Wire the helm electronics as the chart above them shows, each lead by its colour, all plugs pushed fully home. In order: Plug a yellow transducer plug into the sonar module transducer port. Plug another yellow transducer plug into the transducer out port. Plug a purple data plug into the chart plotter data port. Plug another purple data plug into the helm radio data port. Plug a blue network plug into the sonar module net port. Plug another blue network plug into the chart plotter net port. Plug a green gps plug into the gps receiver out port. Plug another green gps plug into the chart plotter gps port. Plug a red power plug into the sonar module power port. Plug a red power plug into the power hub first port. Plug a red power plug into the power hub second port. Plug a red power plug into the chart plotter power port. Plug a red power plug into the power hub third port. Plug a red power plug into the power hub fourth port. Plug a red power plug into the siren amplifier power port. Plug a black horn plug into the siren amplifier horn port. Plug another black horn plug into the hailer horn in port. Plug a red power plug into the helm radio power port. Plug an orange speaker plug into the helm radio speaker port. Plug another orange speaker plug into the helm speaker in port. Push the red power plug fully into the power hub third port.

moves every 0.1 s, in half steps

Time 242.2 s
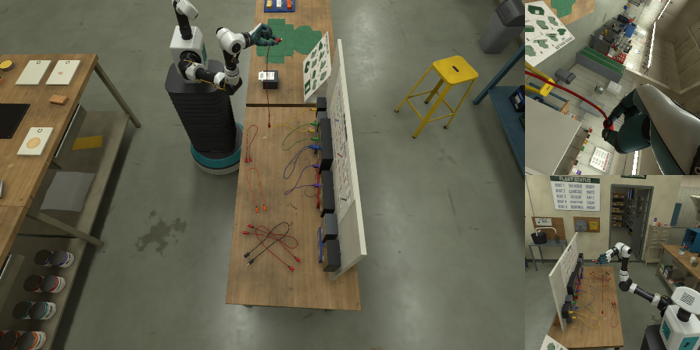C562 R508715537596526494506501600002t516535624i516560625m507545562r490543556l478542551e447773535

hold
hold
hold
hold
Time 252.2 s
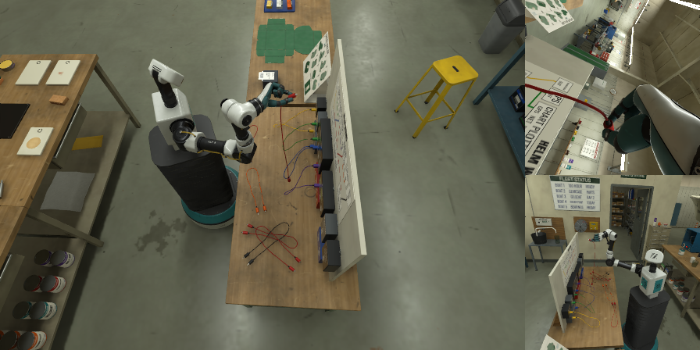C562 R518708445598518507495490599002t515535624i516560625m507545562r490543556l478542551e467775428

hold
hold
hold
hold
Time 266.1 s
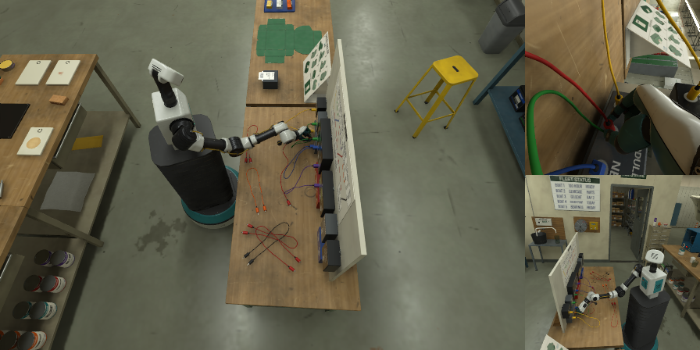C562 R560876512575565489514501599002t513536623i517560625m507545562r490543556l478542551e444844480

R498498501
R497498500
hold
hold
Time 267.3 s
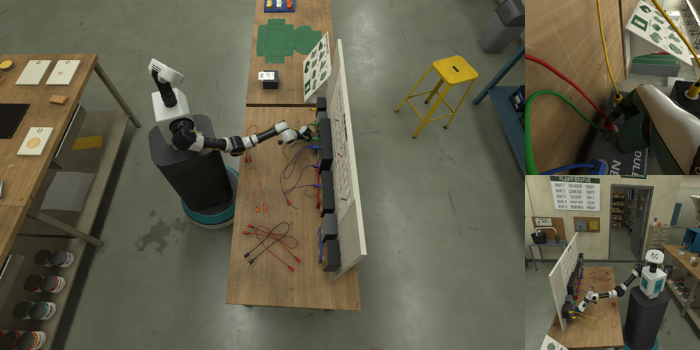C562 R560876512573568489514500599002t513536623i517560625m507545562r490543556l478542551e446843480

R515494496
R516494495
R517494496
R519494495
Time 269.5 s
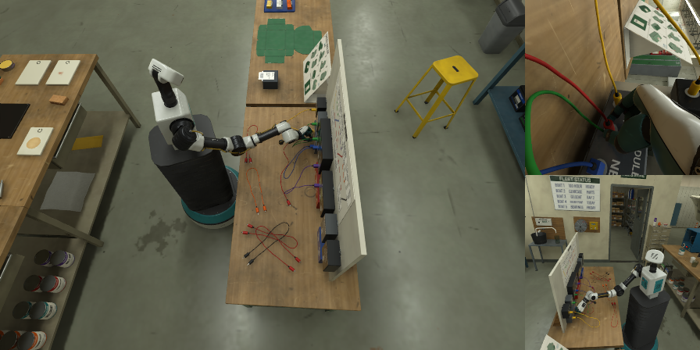C562 R561876512572569490514500599002t513536624i517560626m507545562r490543556l478542551e448841479

hold
hold
R498496501
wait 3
Rm500500501
R503498500t505524489i504475488m500499503r500499502l500499501
R506500501t503504498i500494497m500499504r500498506l501498505
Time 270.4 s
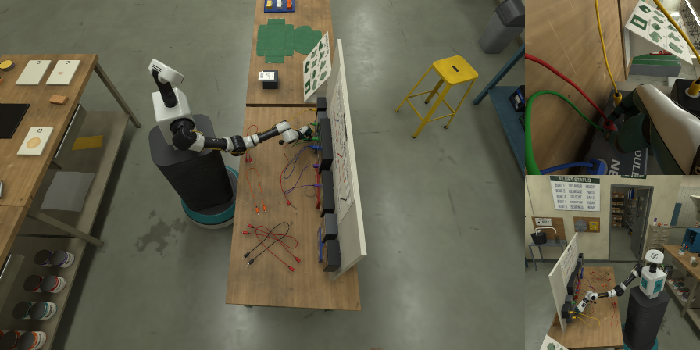C562 R561876512572569490514500599002t513535624i515560625m507545564r490542557l478542551e448841479

R507500499t502490501i499508500m500497508r500499506l501497506
Rt502488501i499511500m499499509r500498508l501498507
Rt502487501i499512501r500499505
Rt501493500i500506500r500499503l500500502
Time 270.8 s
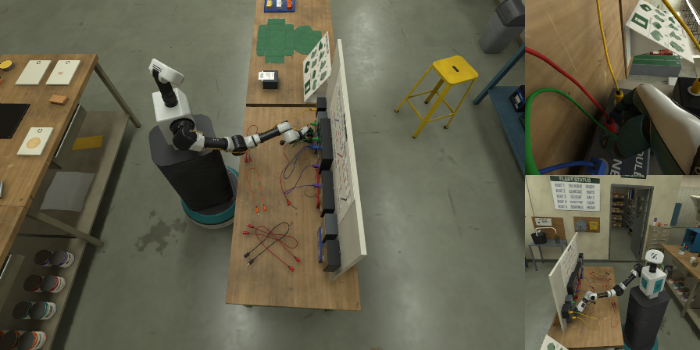C562 R563877512572569490514500599019t515523625i515571625m506543573r490540565l479539559e449840479

Rt500499500i500501500m500501502r500500501l500500501
Rr500500501
hold
R497496503i500499500
hold
Ri500499500
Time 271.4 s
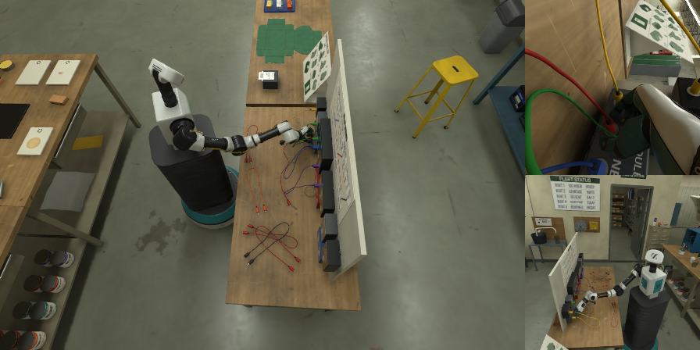C562 R563876512572569490514500599019t515523624i515571625m506544574r490540566l478539559e449840479

hold
R496494501
R488482502
R477468500
R465452495501502502500
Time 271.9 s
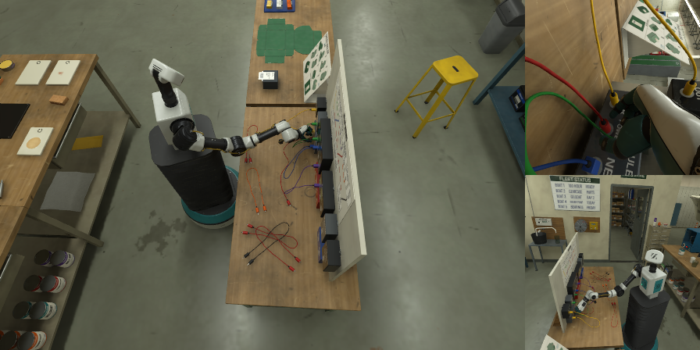C562 R560873512572569490514500599019t515523624i515571625m506544574r490540566l478539560e447842479

R455442485503506503500
R441434468505512503500
R426430449508516507500
R419428434509520508500
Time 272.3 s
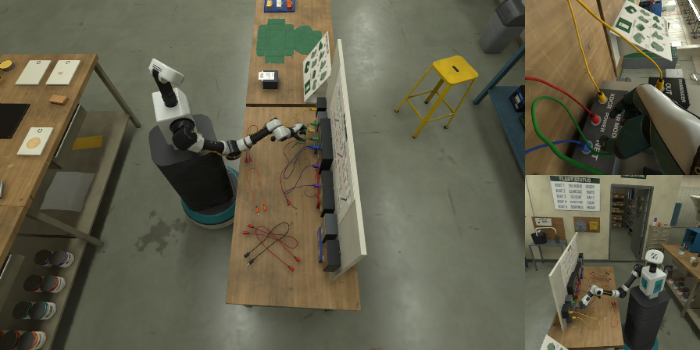C562 R550862506569571488520497598019t515523624i515571625m506544574r490540566l479539560e439850478

R417428425511524507500
R419436419511526507500
R422444409508528507500
R431456401505530509500
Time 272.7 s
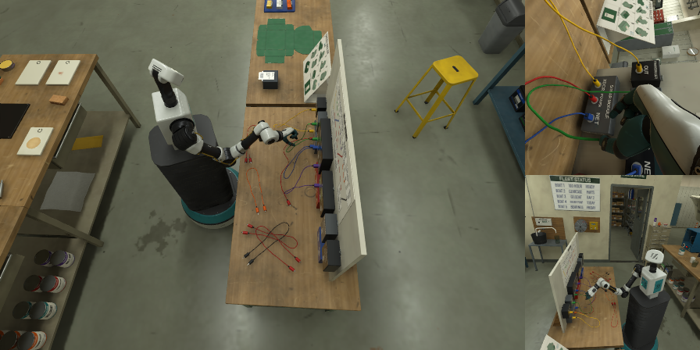C562 R532848487563575481539491592019t515523624i515571625m506544574r490540566l479539560e431857470

R438470394505532509500
R447482383502534509500
R456494379499534508500
R465500377495536509500
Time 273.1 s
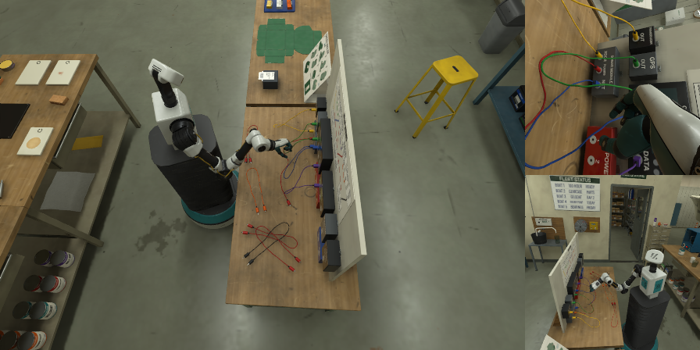C562 R522846463553579469559492580019t515523624i515571625m506544574r490540566l479539560e427861450

R471508377495536509500
R477512375495536509500
R484518374495536509500
R492526378496536508500
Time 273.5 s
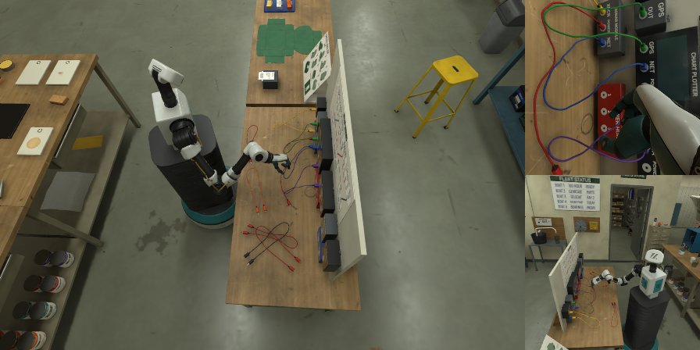C562 R517850437538581455577499563019t515523624i515571625m506544574r490540566l479539560e422855422

R500538382499538508500
R509554396506536508500
R516568411511532507500
R516564436511524504500
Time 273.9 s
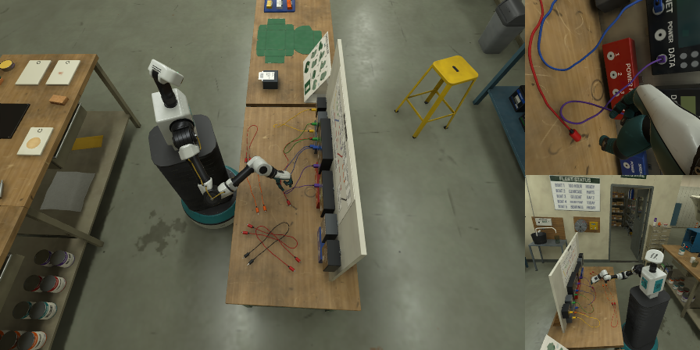C562 R519862417522585451590501543019t515523624i515571625m506544574r490540566l479539560e417845404

R512548460510516502500
R505524483
R501508494502502499500
hold
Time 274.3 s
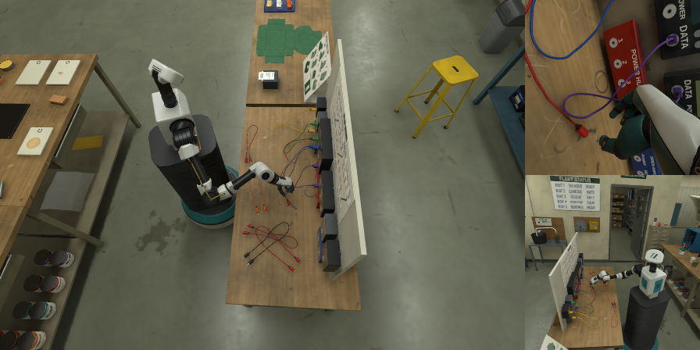C562 R520867413519586454592500539019t515523624i515571625m506544574r490540566l479539560e415844402

hold
R500514497488500494500t500503500i500496500
R504532492473500488500t501509498i501492498m500500499r500500499l500500499
R504550489462500484500t500503500i500497500m500499500r501500500l501500500
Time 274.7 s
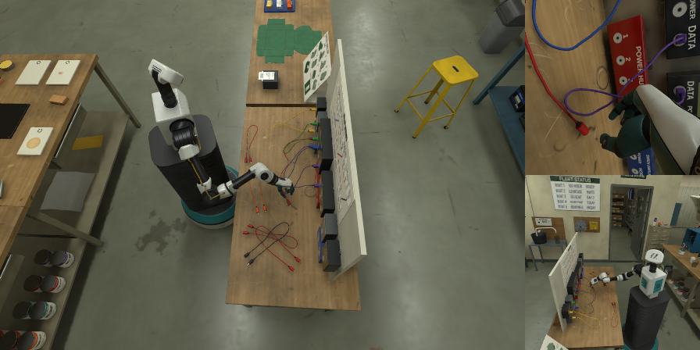C562 R520870412523582447592500539014t515526624i516567625m506544574r490540566l478539559e414848406

R503550488461500483500t501512497i501490497m500500498r500500499l500500499
R501548492468500485500t499497501i499503501m500500501r500500501l500500501
R501540494477500490500i499503501
R499532498i499505502m500500501
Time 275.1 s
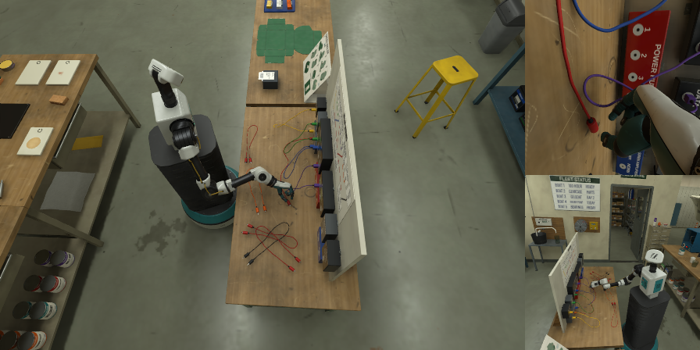C562 R521880409529565430592500539012t515528624i515567625m506544575r490540566l478539560e409858418

R499528498496500498500
R498524501
R498522501
R498516501
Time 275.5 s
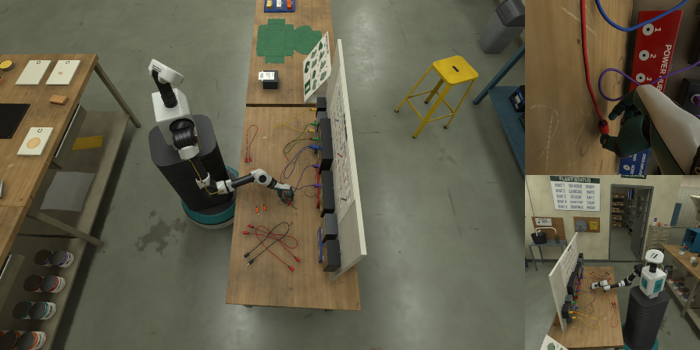C562 R521885409530564429592500539014t515526625i515567626m506543574r490540566l478539560e408859420

R498512501
hold
hold
hold
Rt500504500i500497500
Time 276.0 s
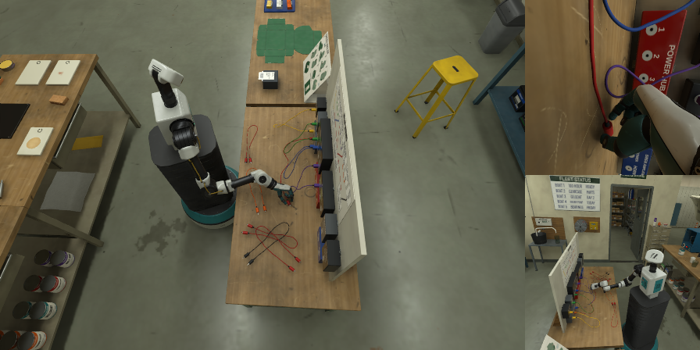C562 R521887409530564429592500539014t515526625i515567626m506543574r490540566l478539560e407860421

Rt500506500i500494500
Rt500506500i500494500
Rt500505500i500494500
Rt500505500i501494500
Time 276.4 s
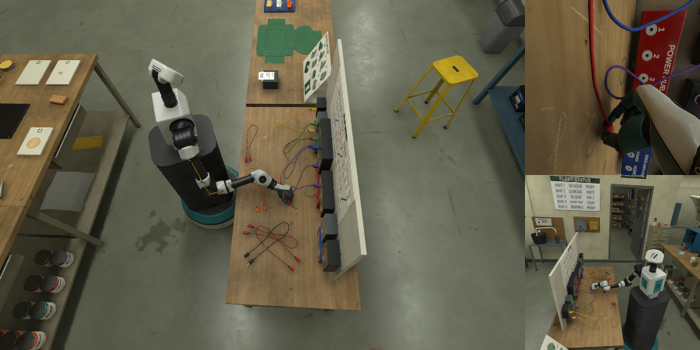C562 R521887409530564429592500539006t515532625i515562626m506543574r490540566l478539560e407860421

Rt501504499i501495499r500500499
Rt502519494i503480493m500500498r500500498l501501498
Rt504532486i506468484m500500497r500500497
Rt505538482i508463480m500500497r500500497l501500497
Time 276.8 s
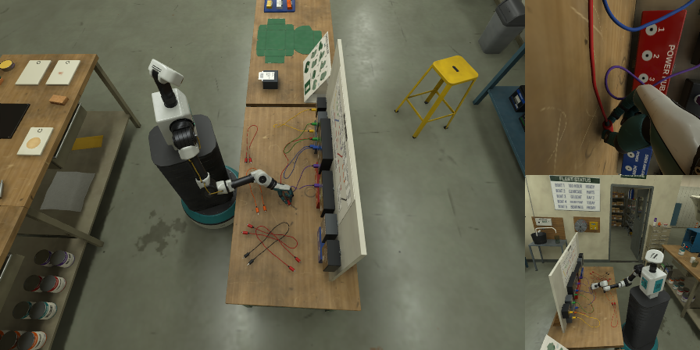C562 R521887409530564429592500539002t515534625i516559626m506544572r490540564l479540558e407860421

Rm500500497r500500497l501500497
Rm500500497r500500497
Rm500500497r500500497l500500498
Rm500500497r500500497l500500498
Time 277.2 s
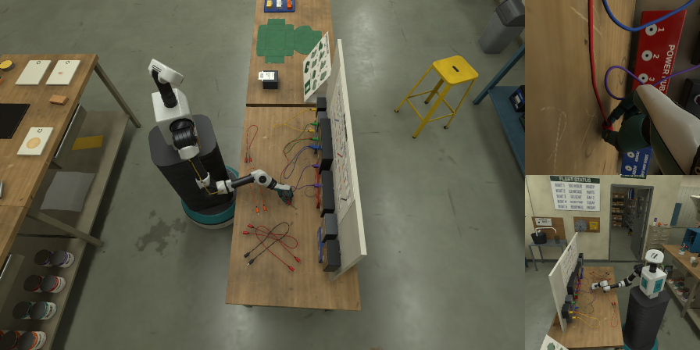C562 R521887409530564429592500539002t515534625i516559626m506544569r490540561l479539555e407860421

Rt504529488i506471487m500500497l500500498
R498494501t503521493i504479492m500500497r500501497l500501498
R498480501t502519494i503481493m500500497l500501498
R498464504500498500500i503480492m500500497r500501498l500501498
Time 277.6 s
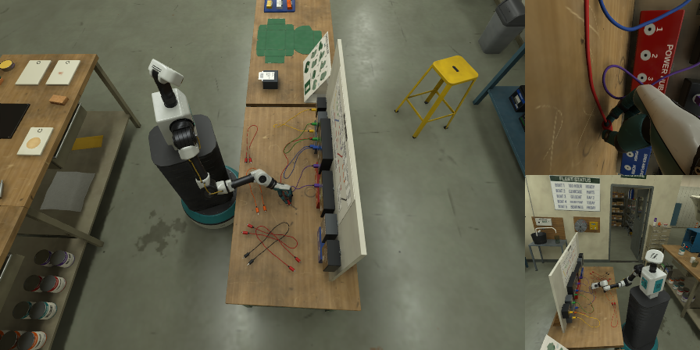C562 R521886409530564429592500539003t515534625i518559626m507544566r490541558l479540553e407859420

R498446514500490500500t502520493l500501498
R496432527498478501500m500501498r499501499
R495418545496462501500
R495412561494448502500i503479492r499501499
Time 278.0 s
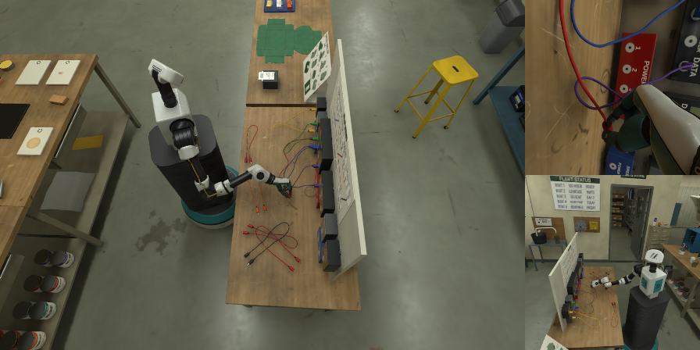C562 R521871415542563435583501555003t514533625i516559626m507545563r490542557l478541551e407856414

R499414572495440504500t503525491i504476490r500502499
R506428577495436504500t503528489i505472488
R520452579498436504500t504532486i506469485
R537478578500436503500t505535484i507466482
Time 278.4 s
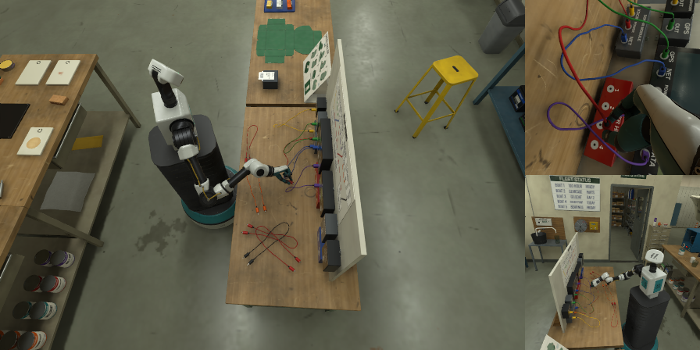C562 R524859431564563456552505585003t514534625i516558626m507545563r490543556l478541551e410848404

R554508577504438502500t506538481i507463479
R564534574506440501500
R572552568507448497500
R575556558507458497500
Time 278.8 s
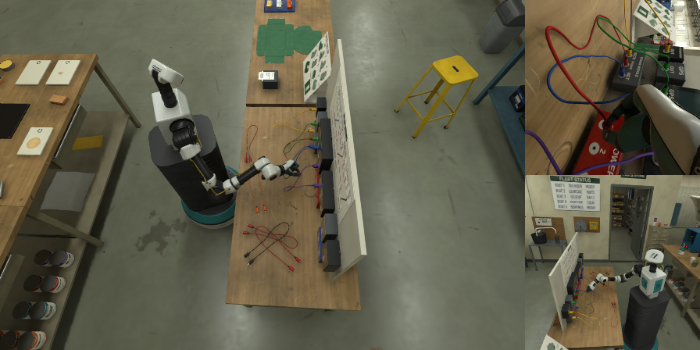C562 R538867446576563485517503598002t514534625i516558626m507545563r490543556l478541551e421850413

R569550542507472497500
R560538526506482498500
R547524511
R538512503
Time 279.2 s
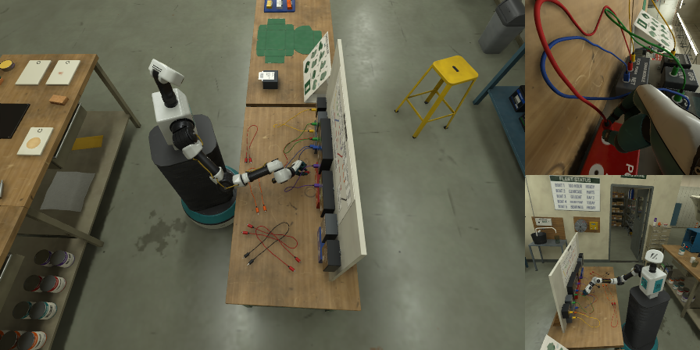C562 R550874450578563495506500600002t514534625i516558626m507545563r490543556l478541551e433850424

R526506500
R517504502t504530487i506470486l500501500
R507500502t503522492i504478491m500501499r500501499l500501499
R501496502499500498500t503520493i504480492r500500499
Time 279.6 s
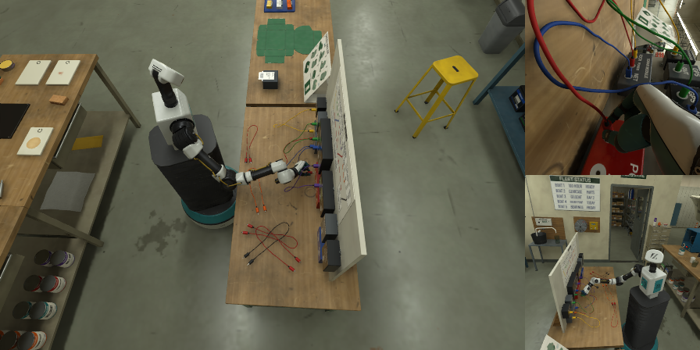C562 R553876450578563495506499600003t514534625i516559626m507545562r490544556l478542551e437849428

hold
Rm500499500l500500501
hold
hold
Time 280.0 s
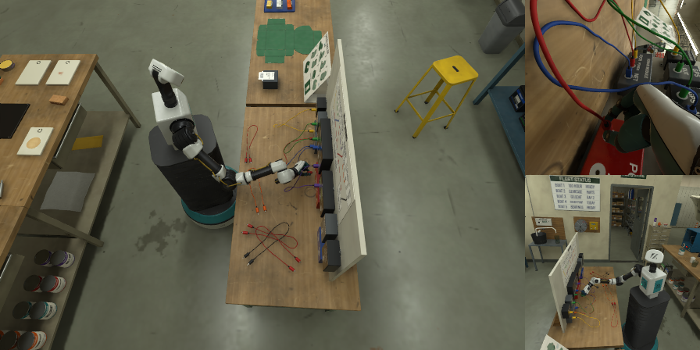C562 R553876450578562495506500600002t512534624i521559627m507545562r490543555l478542551e437849428

hold
R483492501t505521493i499478491m500500501r500500501
R468488502
R457486504t505522492i498477490
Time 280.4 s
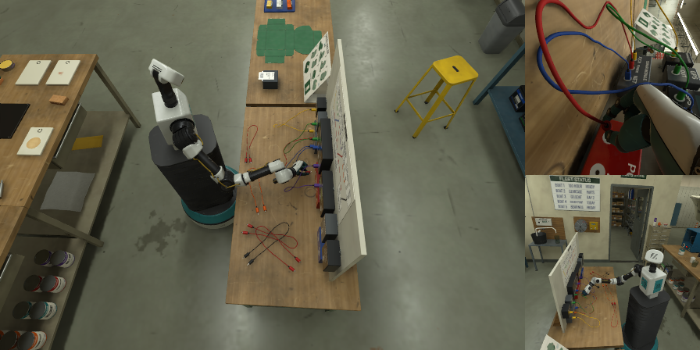C562 R550875450578563495506500600001t510535624i523558627m507545563r490543556l478542551e434850426

R455486505
R464488503t508521493
R476490502
R487494503
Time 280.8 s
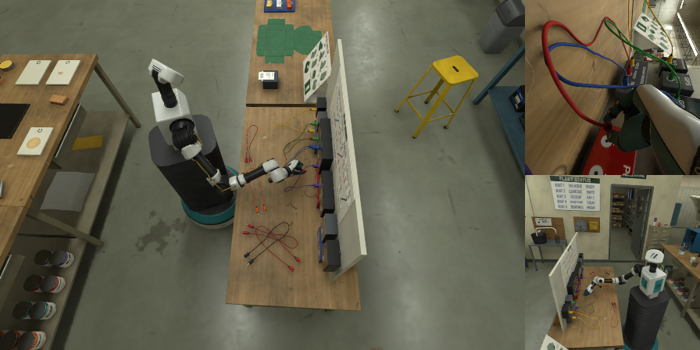C562 R543873451578562495506500600000t507537623i522557626m507545563r490543556l478542551e428851421

hold
hold
hold
R498482501
R498468501
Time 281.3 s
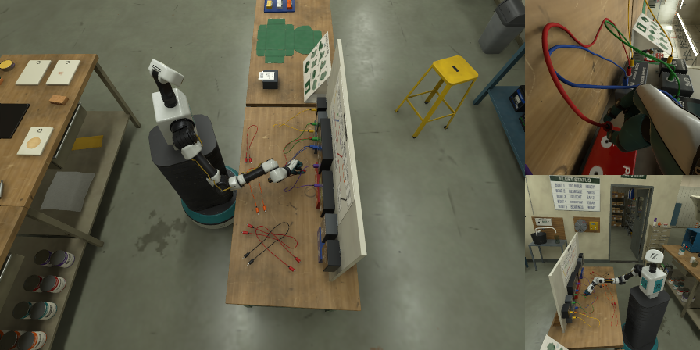C562 R543873451578563495506500600000t507537623i522557626m507545563r490543556l478542551e428851421

R494456502
R485452504500498500500
R462448507500494500500
R439448513499490498500
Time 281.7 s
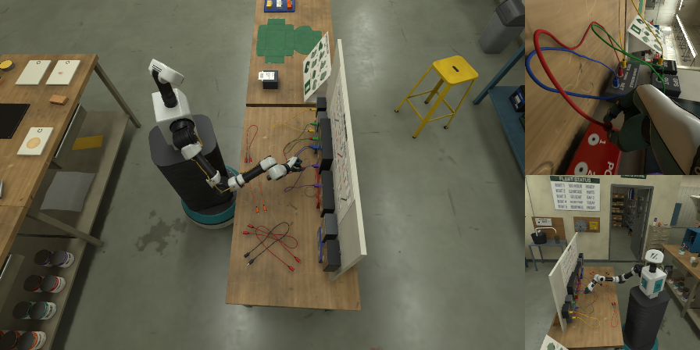C562 R541865451578562496506500600000t507537623i522557626m507545563r490543556l478542551e427849416

R418450519497488500500
R414452523497486500500t510524491i498474488
R425462522498488501500t511527489i499471486
R448474518500490500500t512530487i501468483
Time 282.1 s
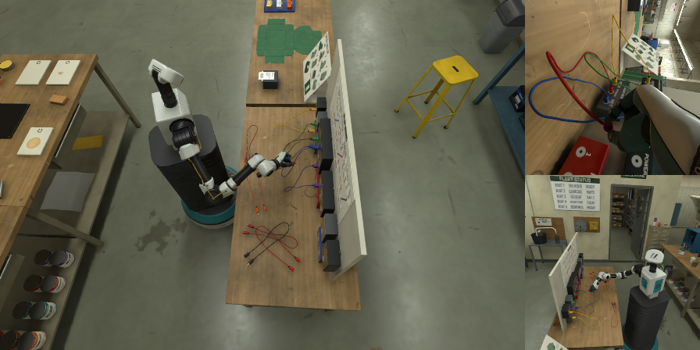C562 R526856455579562501497502600000t506537623i520558627m507545563r490543556l478542551e418842402

R475486510t514533485i504464480
hold
hold
R500496503t516533484
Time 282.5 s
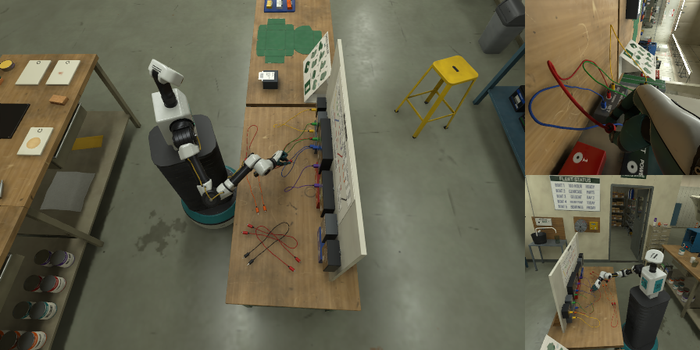C562 R521854456578562504494502600000t503537623i517557626m507545563r490543556l478542551e417840399

hold
B501502502
Rt519532486 B503511514
R498498504498500501500 B507524532
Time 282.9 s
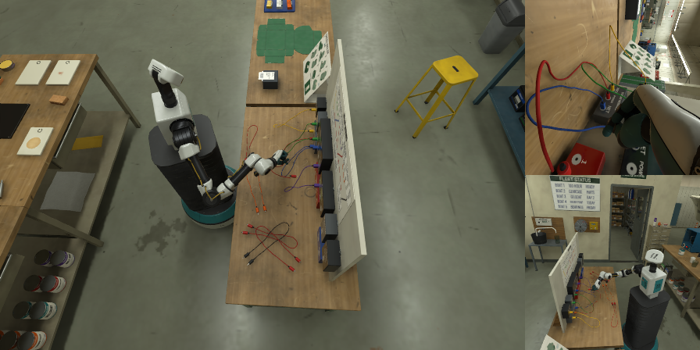C562 R522854457578562504494501600000t509555616i520533615m507545563r490543556l478542551e418840401

Rt509514494i502493496 B510536548
R501496514 B499496494
R503498507500500500500t509514493
Ri502491493
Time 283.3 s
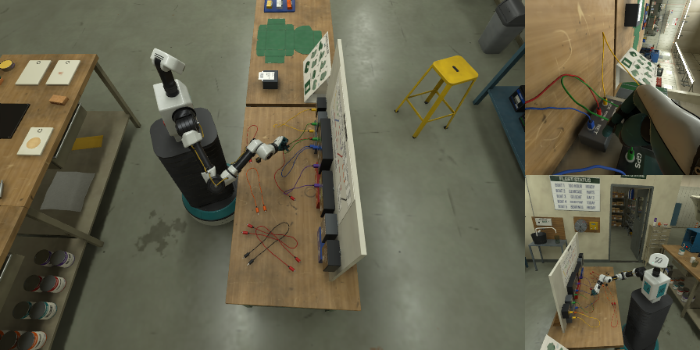C562 R523852475578562505490504599000t510556617i520533616m506546563r490543556l478542551e422839405

hold
Rt508513493i502492494
Rt508512493
Ri503493495
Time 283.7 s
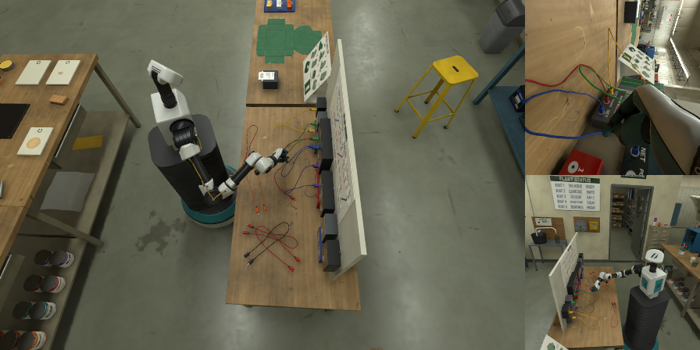C562 R522854461578562506491501600000t510557616i520532615m507546563r490543556l478542551e419840403

Rt507511494i503493494
Rt506510495
Ri503494494m500499499
R497496500t505510496
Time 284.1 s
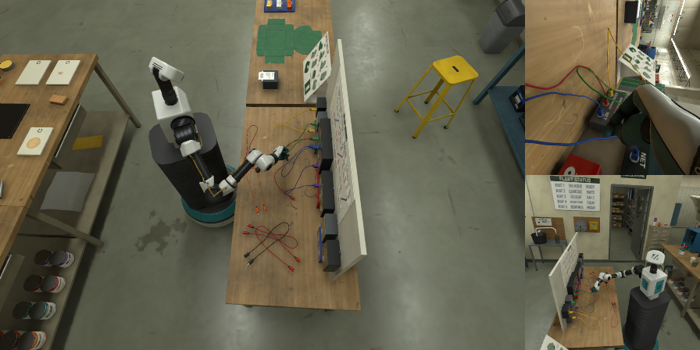C562 R523854464578562506491501600000t510558615i521531614m506546563r490543556l478542551e420839403

Ri503495495
Rt505510496i504496495
Ri504496496
Rt505510495
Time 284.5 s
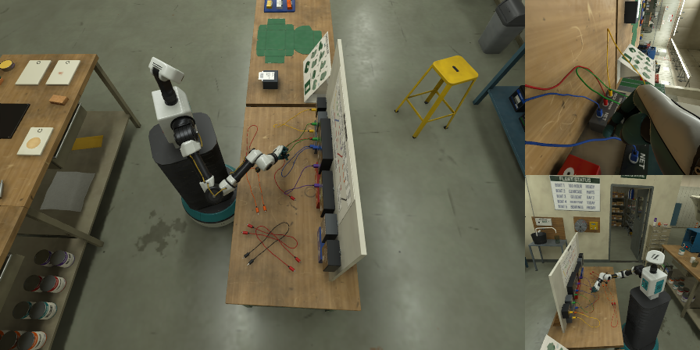C562 R523854465578562506491501600000t510557616i521531612m506547564r490543556l478542551e420840404

Ri504497497
Rt502480510i499524511m500497511r500497510l501497509
Rt502479509i499524510
Rt502483508i500523509l501498507
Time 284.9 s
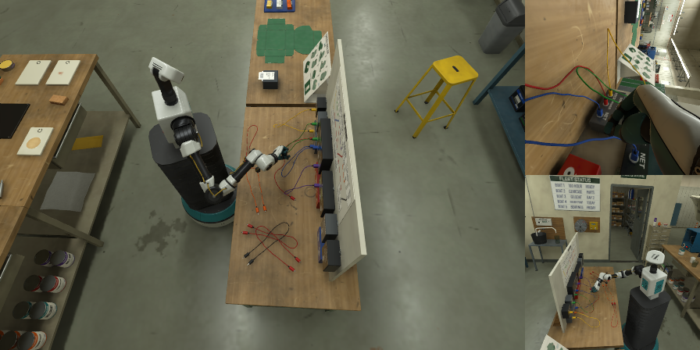C562 R523854465578562506491501600000t508547623i519543618m506544571r490540563l478539558e420840404

Rt500486503i501520504r500500502
Rt502480503i500521502r500500501
Rt502484501i498515501
Ri498509502
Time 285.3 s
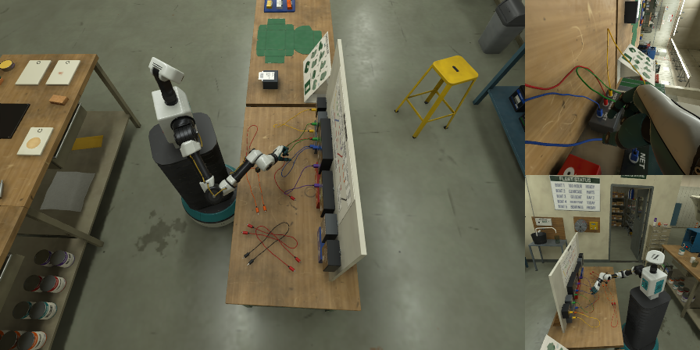C562 R523854465578562506491501600016t511526627i520569623m506544574r490540566l479539560e420840404

Rt502497498i498502501
Ri498500501
Rt502500499i498499501
Ri498499501
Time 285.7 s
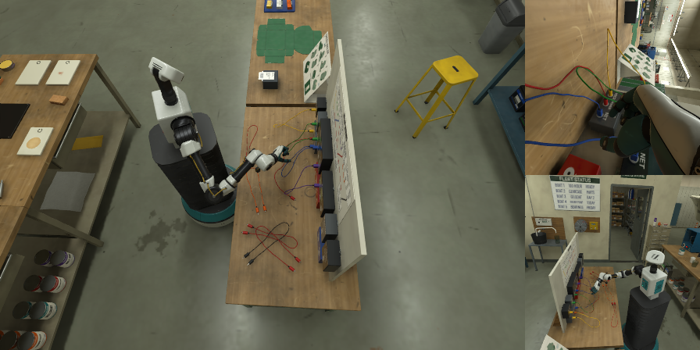C562 R523854465578562506491501600019t513523626i517571624m506544574r490540566l479539560e420840404

Rt501500499
hold
Rt501500499i499499501
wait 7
R498494501
